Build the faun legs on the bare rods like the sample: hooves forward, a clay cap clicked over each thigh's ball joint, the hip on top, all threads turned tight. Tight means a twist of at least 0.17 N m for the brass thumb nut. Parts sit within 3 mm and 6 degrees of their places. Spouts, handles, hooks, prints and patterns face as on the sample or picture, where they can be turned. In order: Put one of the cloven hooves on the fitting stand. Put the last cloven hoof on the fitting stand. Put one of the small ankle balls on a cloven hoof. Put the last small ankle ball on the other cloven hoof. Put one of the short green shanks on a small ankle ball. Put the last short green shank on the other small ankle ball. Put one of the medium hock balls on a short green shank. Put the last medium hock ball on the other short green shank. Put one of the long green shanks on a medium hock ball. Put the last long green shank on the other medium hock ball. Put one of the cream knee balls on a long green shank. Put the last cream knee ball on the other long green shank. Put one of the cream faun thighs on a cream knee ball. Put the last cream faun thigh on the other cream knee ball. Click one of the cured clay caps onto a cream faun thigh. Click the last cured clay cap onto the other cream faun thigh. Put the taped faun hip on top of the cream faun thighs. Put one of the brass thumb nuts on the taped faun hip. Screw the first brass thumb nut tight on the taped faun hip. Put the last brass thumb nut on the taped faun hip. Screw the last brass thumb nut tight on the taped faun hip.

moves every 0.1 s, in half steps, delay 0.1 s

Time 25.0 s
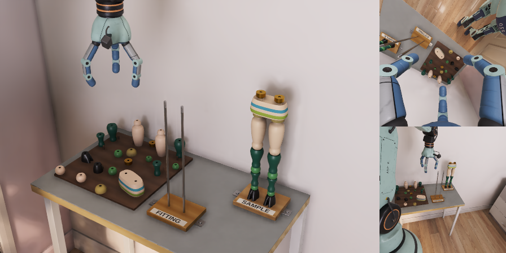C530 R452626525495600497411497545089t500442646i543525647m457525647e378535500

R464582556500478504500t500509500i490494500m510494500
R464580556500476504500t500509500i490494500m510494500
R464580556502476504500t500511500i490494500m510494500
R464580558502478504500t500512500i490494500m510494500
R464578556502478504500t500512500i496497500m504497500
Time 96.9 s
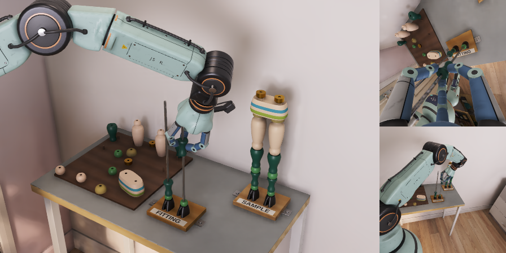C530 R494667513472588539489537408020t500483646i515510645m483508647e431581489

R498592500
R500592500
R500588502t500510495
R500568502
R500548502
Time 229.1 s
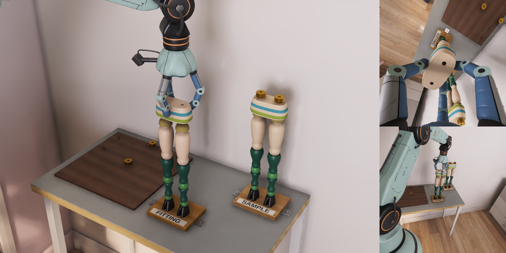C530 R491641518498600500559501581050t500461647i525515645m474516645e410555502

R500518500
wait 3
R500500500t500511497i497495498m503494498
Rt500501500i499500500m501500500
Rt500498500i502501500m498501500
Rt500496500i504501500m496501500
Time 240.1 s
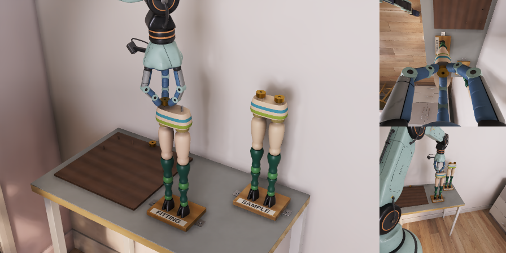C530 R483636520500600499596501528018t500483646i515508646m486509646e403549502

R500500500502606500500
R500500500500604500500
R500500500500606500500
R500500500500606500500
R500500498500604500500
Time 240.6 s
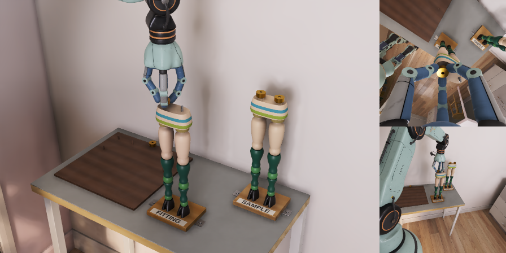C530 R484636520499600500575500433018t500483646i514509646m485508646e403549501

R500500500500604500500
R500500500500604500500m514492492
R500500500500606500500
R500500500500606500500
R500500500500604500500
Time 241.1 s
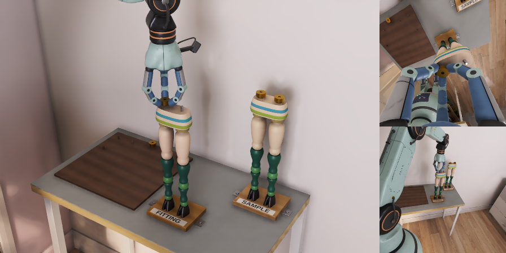C530 R484636520499600500484500401018t500483646i514509646m485508646e403549501

R500500500500604500500
R500500500500604500500
R500500500500598500500
R500500500500560500500
Rm515493492
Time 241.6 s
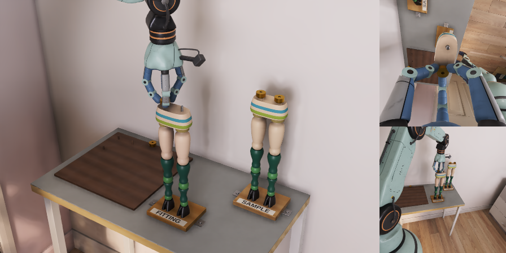C530 R484636520500600500411500454018t500483646i514509646m485508646e403549501

hold
R500500500500500500500
Rt500509496i488494494m511494495
Rt500503499i496498499m504498499
Rt500499500i501501500m499500500
Rt500497500i503501500m498501500
R500500500i502501499m498501499
Rt500498500
Rt500499500i501501500
Rt500499500i502501500m499501500
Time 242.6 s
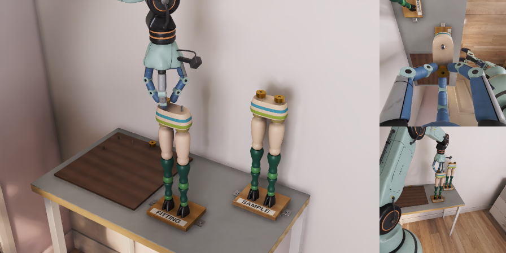C530 R484636520500600500410500457025t500479646i517510646m482510646e403549501

R500500500500494500500t500499500i502501501m498501501
R500500500500454500500
R500500500500412500500m499501501
R500500500500394500500t500499500i501500500
R500500500500392500500
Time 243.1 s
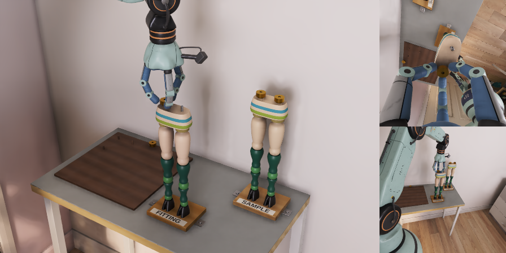C530 R484636520499600500446500416029t500478646i519511647m480511647e403549501

R500500500500392500500
R500500500500392500500
R500500500500392500500
R500500500500390500500
R500500500500390500500
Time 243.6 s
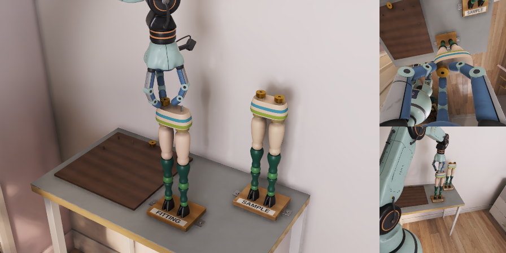C530 R484636520499600500545500411029t500477646i520511646m480511647e403549502

R500500500500392500500
R500500500500392500500
R500500500500392500500
R500500500500392500500
R500500500500390500500
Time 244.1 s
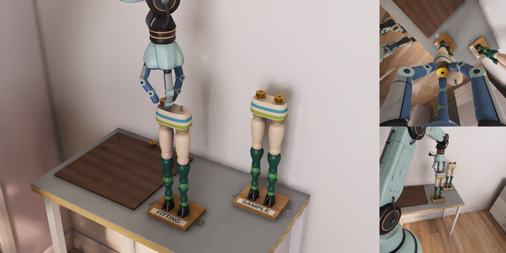C530 R484636520499600500600500493029t500477646i520511646m480511647e403549502

R500500500500392500500
R500500500500392500500
R500500500500390500500
R500500500500390500500
R500500500500390500500
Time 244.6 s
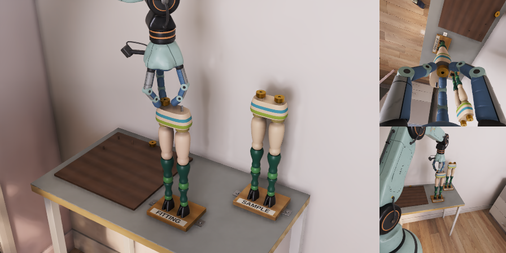C530 R484636520500600500556500583029t500477646i520511646m480511647e402549501

R500500500500390500500
R500500500500392500500
R500500500500392500500
R500500500500392500500
R500500500500392500500
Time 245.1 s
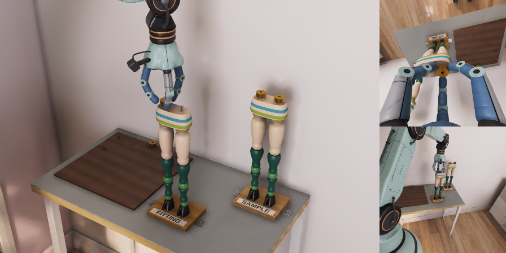C530 R484636520499600500457499590029t500477646i520511646m480511647e403549501

R500500500500392500500
R500500500500392500500
R500500500500390498500
R500500500500396498500
R498500500500438500500
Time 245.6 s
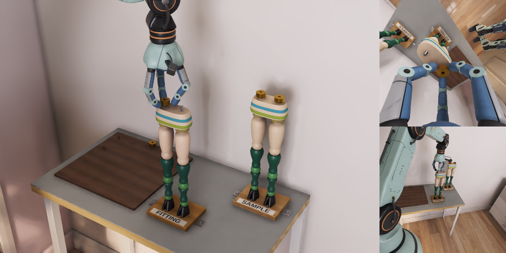C530 R484636520500600500401500510029t500477646i520511646m480511647e403549501

hold
R500500500500498500500
Rt500504500i496498500m505498500
hold
Rt500504500i496498500m505497500
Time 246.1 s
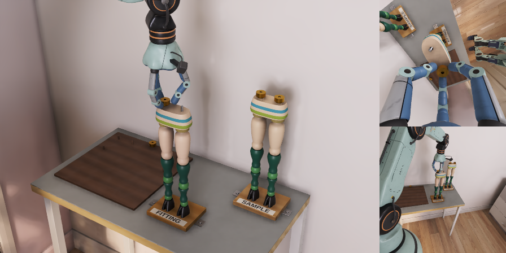C530 R483636520499600500400499501023t500480646i517510647m483510647e403549501

Rt500504501i496498500m505497500
Rt500499500i499500500m502499499
Rt500505497i493496496m508495495
Rt500510494i486492492m514491491
Rt500514493i483490489m518489489
R502500498500506500500t500512494i484490491m517490490
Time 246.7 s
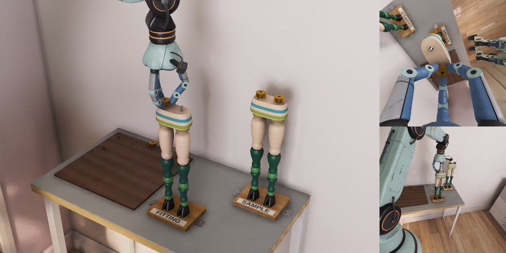C530 R483636520499600500400499501018t500482645i515509646m486509646e403549501

R502500498500546500500
R500498500500588500500
R500498500500606500500m516489490
R500500498500610500500
R500498498500608500500
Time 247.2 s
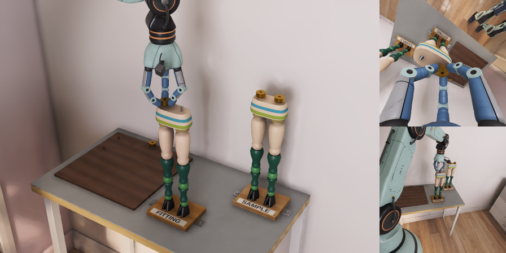C530 R484636520500600500428499570018t500483645i515508646m486509646e402549501

R500498498500610500500
R500498498500610500500
R500498498500610502500
R500498498500608502500i484491491m515488490
R500498498500610500500
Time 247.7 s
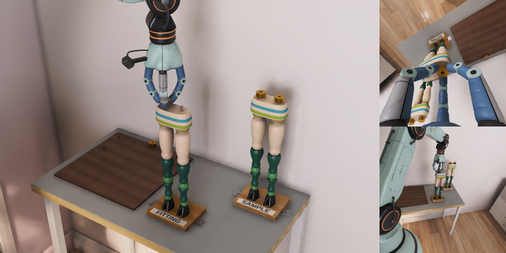C530 R484636520499600500523500597018t500483645i515508646m486509646e403549501

R498498498500610500500
R498498500500608500500
R498498500500608500500
R498498500500610500500
R498498500500608502500
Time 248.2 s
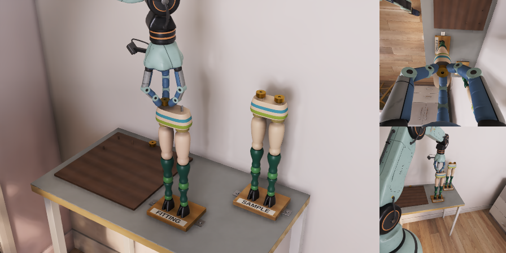C530 R484636520500600500596500528018t500482645i515509646m486509646e402549501

R498498500500610502500
R498498500500610500500
R498498500500610500500
R498498500500608500500
R500498502500608500500
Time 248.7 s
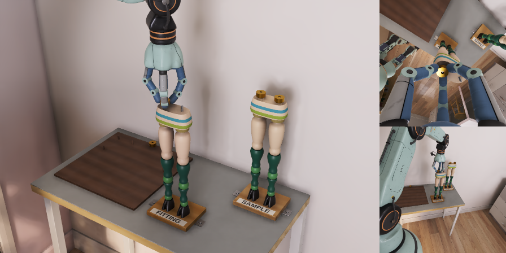C530 R484636519499600500573501431018t500482645i515509646m486509646e403549501

R500498502500608500500
R500498502500610500500
R500498502500608500500
R500498502500610500500
R500498500500610500500i485490491m515487491
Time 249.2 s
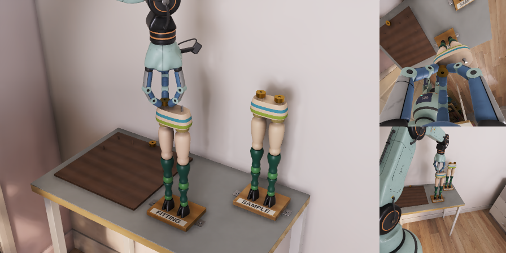C530 R483636519499600500478500402018t500482645i515509646m486509646e403549501

R500498500500610500500
R502498502500610500500
R502498502498602500500
R502498500498564500500
hold
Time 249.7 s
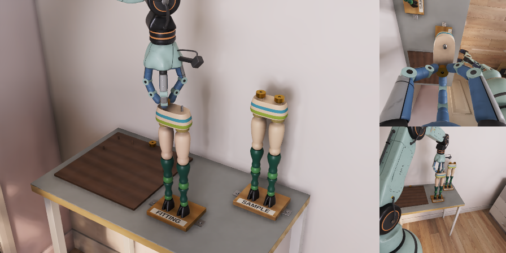C530 R483636520499600500410499456018t500482645i515508646m486508646e403549502

hold
R502498500500500498500
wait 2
Rt500509496i488492494m512490493
Rt500503499i496497498m504497498
R502500500t500499500i501500500m499500500
Rt500497500i503501500m497501500
Ri502501500m498501500
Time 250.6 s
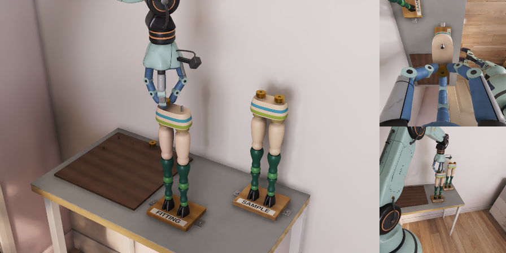C530 R483636520500600500409500458021t500481646i516509646m484510647e403549501

Rt500498500
R500500500t500501500
Rt500501500
R500500500500492500500
R500500500500454500500
R500500500500412500500t500499501i501501500m497501500
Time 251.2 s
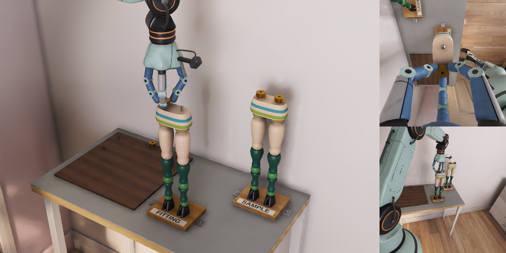C530 R484636520500600500413500451024t500480646i518510646m483510647e403549501

R500500500500394500500t500498501i502501500
R500500500500392500500
R500500500500390500500t500498500
R500500500500390500500
R500500500500392500500
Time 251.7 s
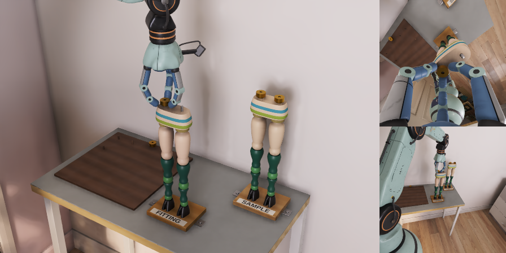C530 R484636520500600500495500400029t500478647i519511646m480511647e403549501

R500500500500392500500
R500500500500392500500
R500500500500392500500
R500500500500390500500
R500500500500390500500
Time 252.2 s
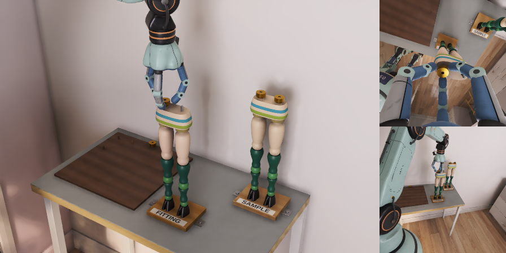C530 R484636520500600500583500445029t500477646i520511646m480511647e402549501

R500500500500392500500
R500500500500390500500
R500500500500390500500
R500500498498390500500
R500500498498392500500
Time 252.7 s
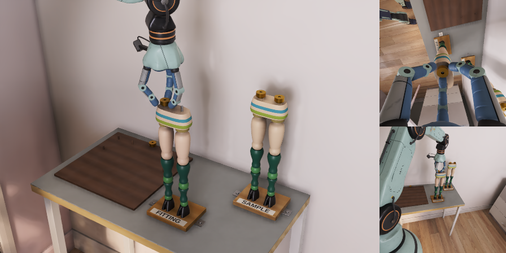C530 R484636520500600500590500544029t500477646i520511646m480511647e402549501

R500500500500390500500
R500500502500390500500
R500500500500390500500
R500500500500390500500
R500500500500392500500
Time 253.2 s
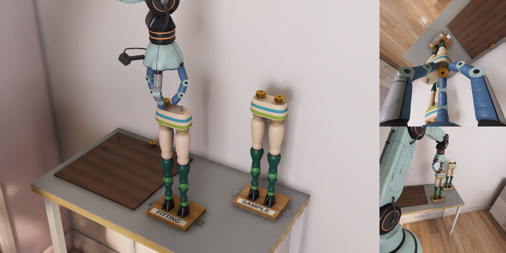C530 R484636520500600500508500600030t500477646i520511646m480511647e402549501

R500500500500392500500
R500500500500390500500
R500500500500392500500
R500500500500392500500
R500500500500390500500
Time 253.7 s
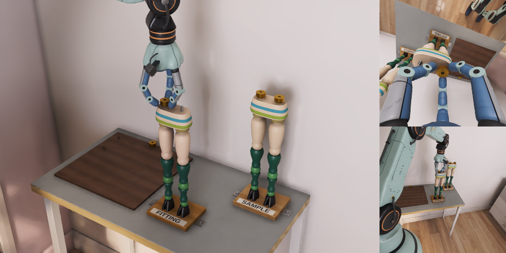C530 R484636520499600500418499557030t500477646i520511646m480511647e403549501

R500500500500400500500
R500500500500438500500
R500500500500478498500
hold
R500500500500500500500t500505500i496498500m505497499
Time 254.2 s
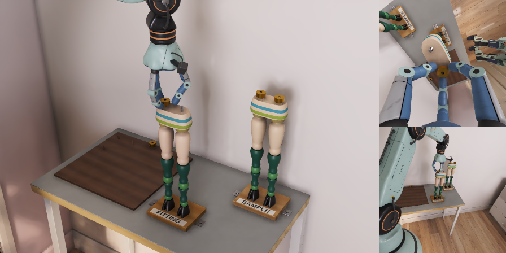C530 R484636520500600500400500501030t500477646i520511646m480511647e402549501

R500500500
Rt500505500i496498500m505497500
Rt500500501i496498500m504498500
Rt500502499i497498499m503499499
Rt500508496i491495495m509495495
Rt500514493i485492491m515491491
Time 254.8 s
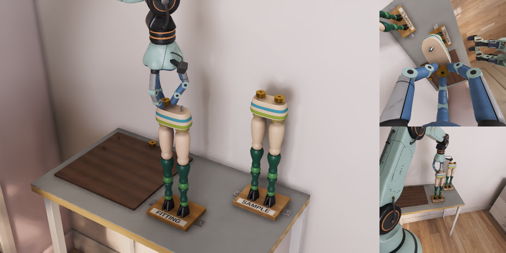C530 R484636520499600500400499501021t500481647i516509647m484509647e403549501

Rt500514493i483491490m517490490
R500500500500508500500
R500500500500546500500i484491491
R500498500500588500500
R500498500500604500500
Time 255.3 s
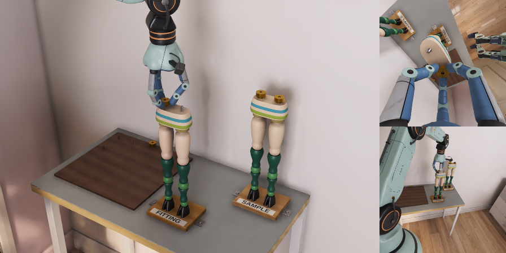C530 R484636520499600500403499525018t500483646i515507646m485509646e403549501

R500500500500608500500
R500498500500610500500
R500498500500608500500i483493491m516489490
R500498500500610500500
R500498500500608500500
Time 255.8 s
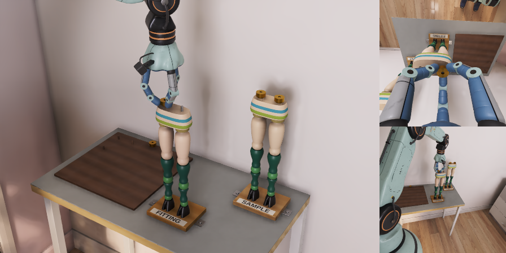C530 R484636520500600500473500596018t500483646i515507646m486509646e402549501

R500498500500608500500
R500498500500610500500
R500498500500608500500
R500498500500608500500i482494491m515488490
R500498500500610500500
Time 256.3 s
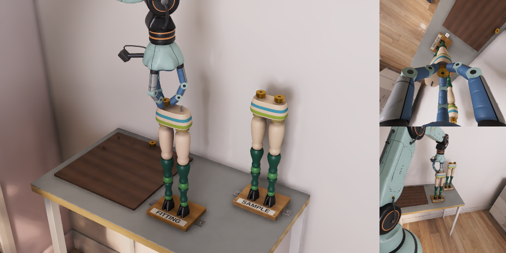C530 R484636520500600500568500573018t500483646i515507646m486509646e402549502

R500498500500612500500
R500498500502610500500
R500498498502610500500
R500498498500610500500
R500498498500608500500
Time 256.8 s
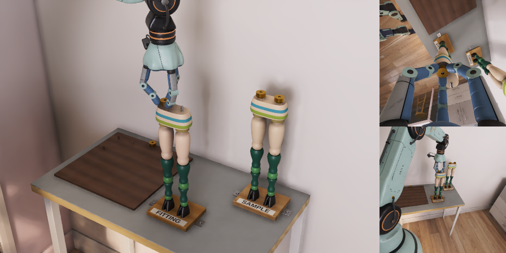C530 R484636520499600500597501477018t500483646i515508646m485508646e403549502

R500498498500608500500
R500498498500608500500
R500498500500608500500
R498498500500610500500
R498498500500610500500
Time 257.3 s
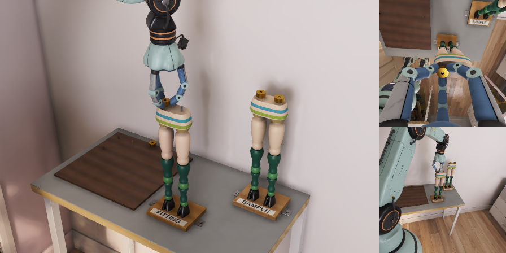C530 R484637520499600500530500404018t500483646i515508646m485508646e403549502

R500498500500608500500
R498498500500610500500
R498498500500610500500
R500498500500610500500
R498498500500604500500
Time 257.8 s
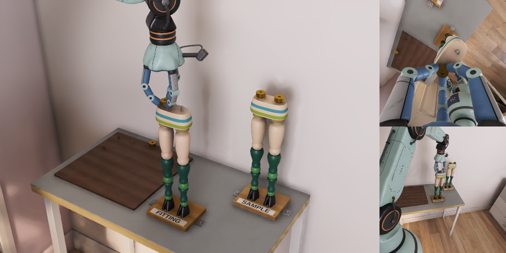C530 R484637520499600500433500426018t500483646i515508646m485508646e403549501

R498498500500564500500
hold
hold
R500498500500500500500
Rt500509496i487495494m513491493
Rt500503499i496498498m505497498
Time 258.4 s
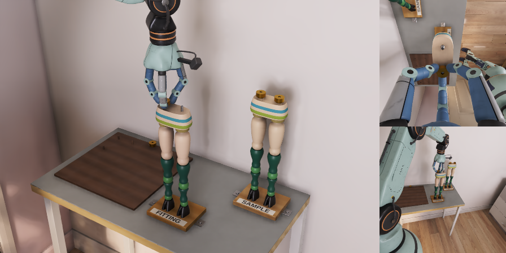C530 R484636519499600500410500457020t500482646i515508646m484509647e403549501

Rt500499500i501500500m499500500
Rt500497500i503502500m497501500
R500500500t500497500m497501500
hold
Ri502501500m498501500
Rt500499500i502501500m499501500
R500500500500492500500m499501500
R500500500500454500500t500499500
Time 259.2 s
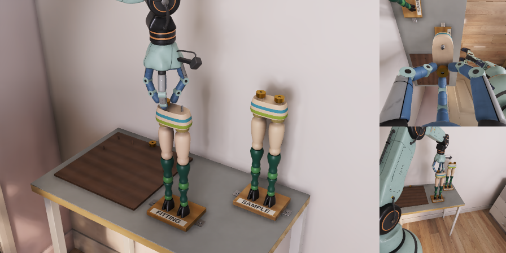C530 R484636520499600500410500456028t500478646i519511646m481510647e403549501

R500500500500414500500m500501500
R500500500500394500500m500501500
R500500500500390500500
R500500500500390500500
R500500500500392500500
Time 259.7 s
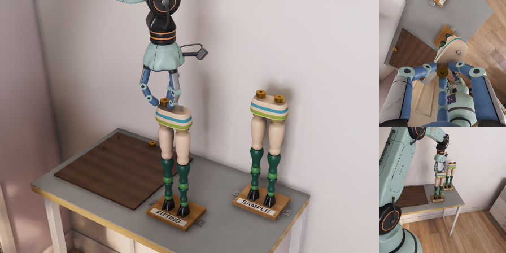C530 R484636520499600500474500404029t500477646i519511646m480511647e403549501

R500500500500390500500
R500500500500390500500
R500500500500392500500
R500500500500392500500
R500500500500390500500
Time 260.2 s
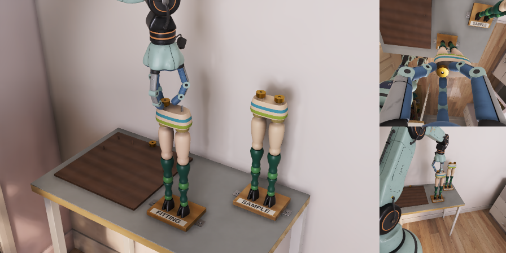C530 R484636519499600500571500429029t500477646i519511646m480511647e403549502

R500500500500392500500
R500500500500392500500
R500500500500394500500
R500500500500390500500
R500500500500390502500
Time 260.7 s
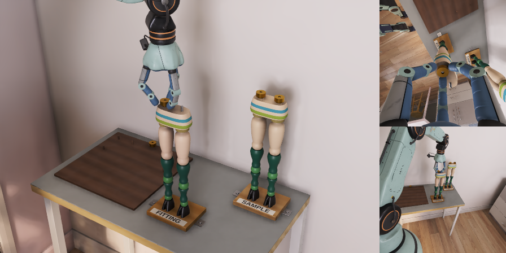C530 R484636520500600500597500524029t500477646i519511646m480511647e403549501

R500500500500392502500
R500500500500390500500
R500500500500392500500
R500500500500390500500
R500500500500392500500
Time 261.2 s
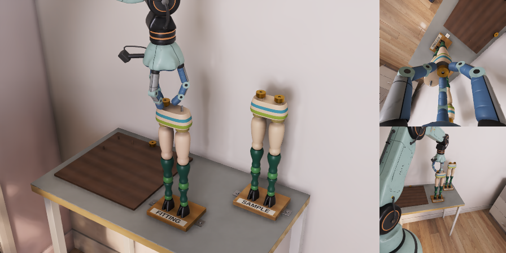C530 R484636520499600500528500596029t500477646i519511646m480511647e403549502

R500500500500390500500
R500500500500390500500
R500500500500390500500
R500500500500390500500
R500500500500392500500
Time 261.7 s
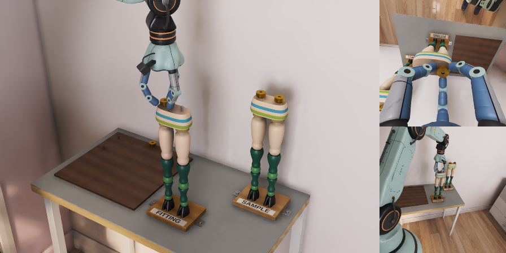C530 R484636519499600500431500573029t500477646i519511646m480511647e403549501

R500500500500392500500
R500500500500398500500
R500500500500436500500
R500500500502478500500
hold
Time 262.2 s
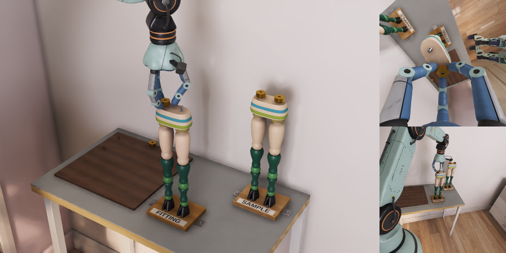C530 R484636520499600500400499501029t500477646i519511646m480511647e403549501

Rt500504500i497498500m504497500
hold
Rt500504500i496498500m505497500
Rt500504500i496498500m501500499
Rt500500501i496498500m500500499
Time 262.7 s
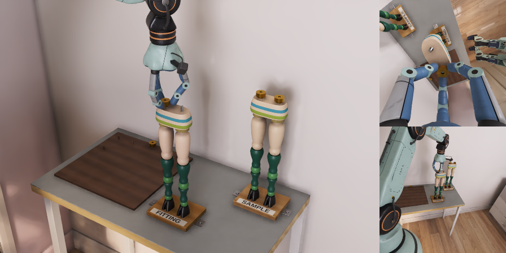C530 R484636520499600501400499501021t500482647i516509647m483510647e403549501

Rt500503498i496498498m506496497
Rt500508496i491495495m513492494
Rt500510495i489494493m515492493
R500500500500508500500i489494494
R500500500498546500500m513493494
R500500500498588500500
R500500500500604500500i488494494m513492494
